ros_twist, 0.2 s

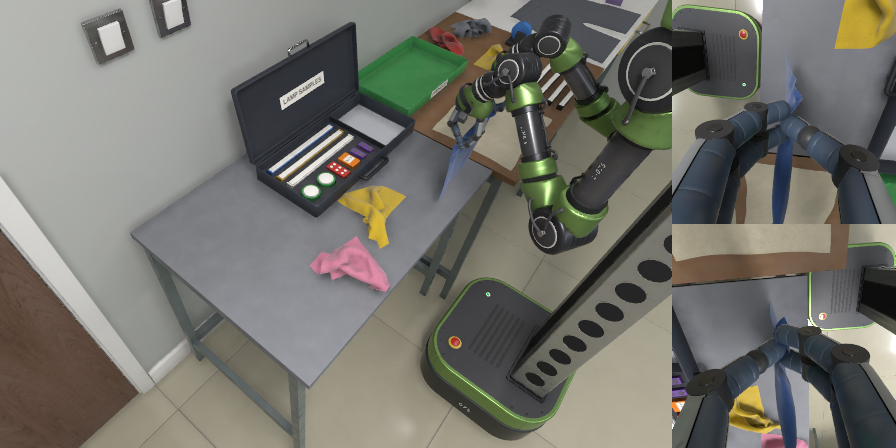R 398 -122 1037, -3 0 -100, -100 -2 3, 0, tips 0 -8 145, 12 2 146, -12 3 146. L 395 80 1037, -3 0 -100, 100 1 -3, 0, tips 0 6 145, 12 -3 146, -12 -2 147. Base. Camera 115 1000 1761, 37 -52 -77, -77 -63 5

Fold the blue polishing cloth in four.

right_twist: {linear: {x: -0.011, y: -0.002, z: -0.003}, angular: {x: 0.00, y: 0.00, z: 0.00}}
right_gripper: {position: 0.000}
right_thumb: {thumb_x: 0.000, thumb_y: 0.000, thumb_z: 0.000}
right_index: {index_x: 0.000, index_y: 0.000, index_z: 0.000}
right_middle: {middle_x: 0.000, middle_y: 0.000, middle_z: 0.000}
left_twist: {linear: {x: -0.009, y: -0.006, z: -0.028}, angular: {x: 0.00, y: 0.00, z: 0.00}}
left_gripper: {position: 0.000}
left_thumb: {thumb_x: 0.000, thumb_y: 0.000, thumb_z: 0.000}
left_index: {index_x: 0.000, index_y: 0.000, index_z: 0.000}
left_middle: {middle_x: 0.000, middle_y: 0.000, middle_z: 0.000}
cmd_vel: {linear: {x: 0.000, y: 0.000}, angular: {z: 0.00}}
